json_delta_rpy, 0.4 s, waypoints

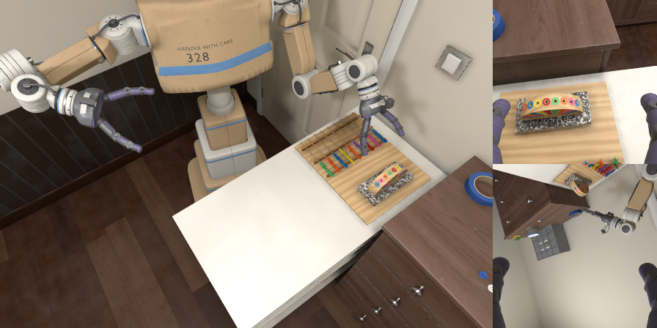R 405 -252 491, 28 88 -37, -85 41 33, 126, tips 0 -74 146, 0 74 147. L 518 411 260, 69 14 -71, 20 -98 0, 126, tips 0 75 146, 0 -74 147. Base. Camera 970 -137 1062, -53 13 -84, 29 96 -4

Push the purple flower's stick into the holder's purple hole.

{"right": {"position": {"x": 0.3, "y": 0.3, "z": 0.3}, "rotation": {"roll": 0.0, "pitch": 0.1, "yaw": 0.0}}, "left": {"position": {"x": 0.0, "y": 0.4, "z": 0.0}, "index": {"index_x": 0.0, "index_y": -0.1, "index_z": 0.0}}, "base": {"forward": -39.3, "left": -4.5, "turn_left": 1.3}}
